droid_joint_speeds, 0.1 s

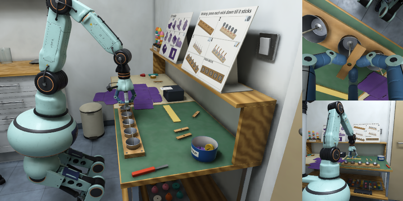R joints 17 1 127 6 40 -110, 322 -96 87, 1 1 -100, 1 100 1, 17, tips 0 -20 132, 12 8 131, -12 8 131. Torso joints 152. Base. Camera 249 -1064 503, 19 91 -38, 98 -21 -1

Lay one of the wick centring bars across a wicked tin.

[0.00, 0.06, 0.08, 0.02, -0.14, -0.02, 0.98, 0.000, 0.000, 0.000, 0.000, 0.000, 0.000, 0.000, 0.000, 0.000, 0.000, 0.000, 0.000, 0.00]
